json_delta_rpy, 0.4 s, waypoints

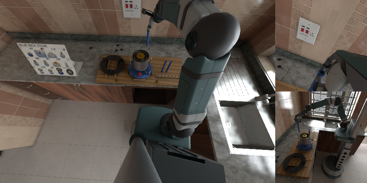R 677 246 397, 6 32 -94, 100 -6 4, 5, tips 18 32 107, 18 59 109, 6 45 64. Base. Head 12 67. Camera -3 185 831, 38 8 -92, 20 -98 0

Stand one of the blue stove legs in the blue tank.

{"arm": {"position": {"x": -6.2, "y": 48.0, "z": 16.6}, "rotation": {"roll": 0.3, "pitch": 0.2, "yaw": 3.8}, "grip": 0.00, "thumb": {"thumb_x": 0.4, "thumb_y": 3.1, "thumb_z": -2.1}, "index": {"index_x": 1.0, "index_y": -5.5, "index_z": -2.6}, "middle": {"middle_x": 0.0, "middle_y": 0.0, "middle_z": -0.1}}, "base": {"forward": 0.2, "left": 0.0, "turn_left": 0.0}}
